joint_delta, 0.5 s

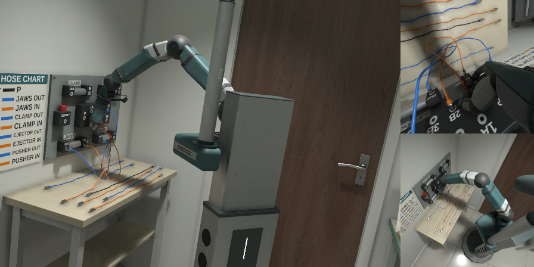R joints -36 45 83 29 -119, 617 366 240, 78 -8 -62, -51 49 -71, 6, tips 18 31 107, 18 62 108, 7 44 74. Torso joints 746. Base. Camera -1212 879 602, 85 -50 -18, -48 -86 15

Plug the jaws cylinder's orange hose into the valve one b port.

R501500499500499494t500503498i501493498m500500500
